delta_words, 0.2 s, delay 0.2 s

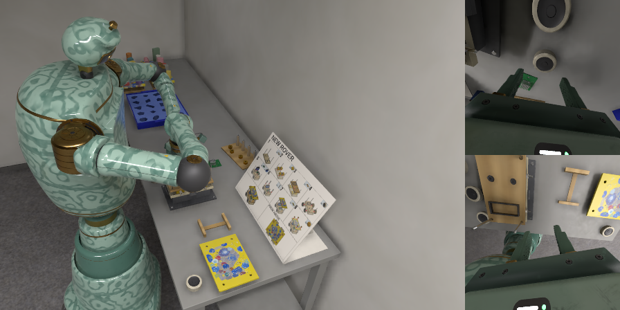R -134 800 949, 2 100 1, 68 -1 -73, 45. L -134 946 1262, 26 95 17, -56 0 83, 74. Base. Camera 1008, 4 59 80, 100 -6 0

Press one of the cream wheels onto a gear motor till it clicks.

R right 20 up 3 near 64 cw 42 tipleft 1 L left 1 down 2 tipaway 0 B500500500
